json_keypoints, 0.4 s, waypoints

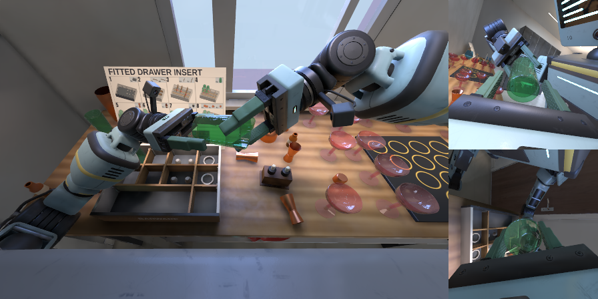R 376 -18 297, -40 82 -42, -23 35 91, 61. L 403 26 285, -34 -90 26, -90 39 18, 82. Base. Head 0 52. Camera 193 0 493, 62 0 -79, 0 -100 0
{"right": {"points": [423.6, -116.5, 346.6, 385.1, -32.5, 260.0, 366.3, -4.4, 333.2]}, "left": {"points": [444.0, 134.0, 254.0, 356.8, 45.7, 293.6, 448.4, 5.6, 275.8]}, "base": [0.0, 0.0, 0.000], "head": [-0.001, 0.906]}

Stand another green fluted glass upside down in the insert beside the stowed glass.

{"right": {"points": [423.3, -117.3, 345.9, 383.8, -31.4, 264.0, 367.2, -6.9, 328.1]}, "left": {"points": [444.9, 133.8, 254.4, 375.1, 37.9, 289.8, 429.9, 13.4, 279.3]}, "base": [-0.5, 0.3, 0.000]}
